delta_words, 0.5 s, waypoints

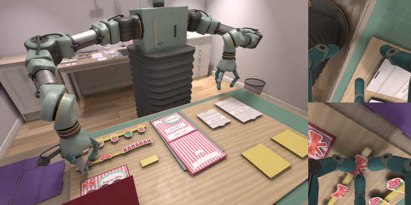R -262 441 330, 0 100 0, -42 0 91, 22, tips 0 -15 133, 18 11 133, -17 11 133. L 362 388 775, 0 100 0, 97 0 -24, 72, tips 0 44 147, 38 -22 147, -38 -22 147. Base. Camera 459, -3 53 85, 100 6 0

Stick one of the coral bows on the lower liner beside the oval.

R right 0 close 3t500499499i498499499m502498499 L right 0 open 1t500501500i500500500m500500500 B500500500
